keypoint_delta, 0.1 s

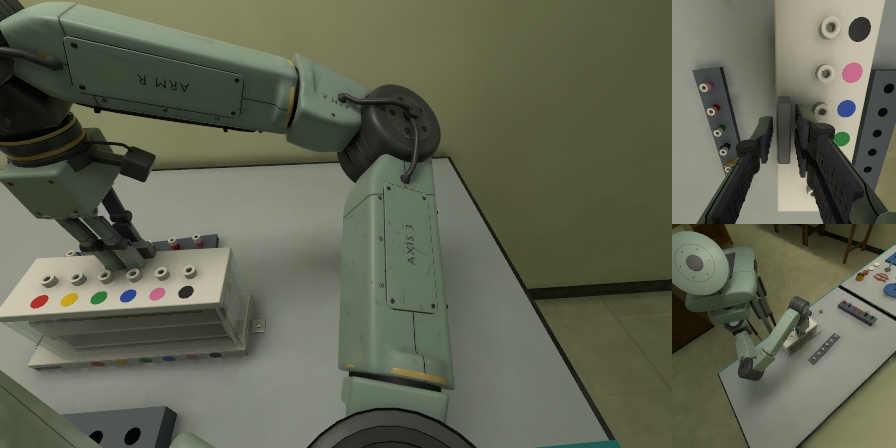R -272 309 255, 0 100 -1, 8 -1 -100, 22. Base. Head 26 46. Camera 481, 0 72 69, 100 0 0

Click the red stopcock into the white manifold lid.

R500480499500500501500500501 B500500500
